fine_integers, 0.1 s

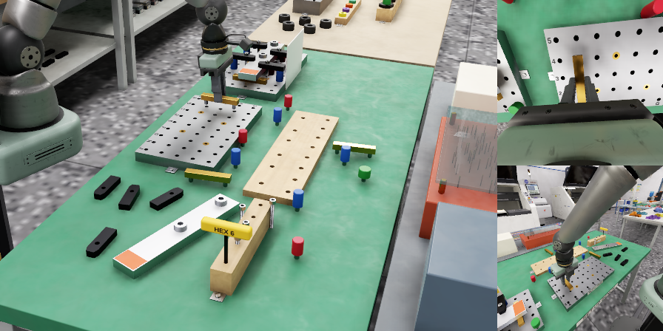R 449 -240 880, 3 -10 -99, -94 -34 0, 17. Base. Camera -693 -1235 1547, 68 53 -50, 63 -78 3
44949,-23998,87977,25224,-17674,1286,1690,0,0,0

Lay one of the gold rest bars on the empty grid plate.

44948,-23998,87878,25229,-17663,1292,4,-16,-3,-1
